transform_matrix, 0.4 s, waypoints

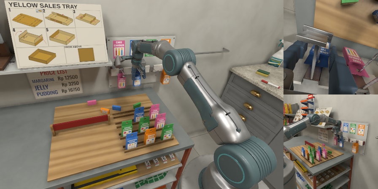R 825 -45 959, 18 -2 -98, 16 99 1, 64. Base. Camera -40 434 1507, 69 -44 -57, -49 -87 7
matrix: -0.970 0.164 0.181 0.825 0.162 0.986 -0.024 -0.045 -0.182 0.006 -0.983 0.959; gripper: 0.064
base: 0.000 0.000 0.000

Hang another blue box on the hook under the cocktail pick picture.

matrix: -0.970 0.164 0.181 0.795 0.162 0.986 -0.025 -0.038 -0.183 0.005 -0.983 0.966; gripper: 0.068
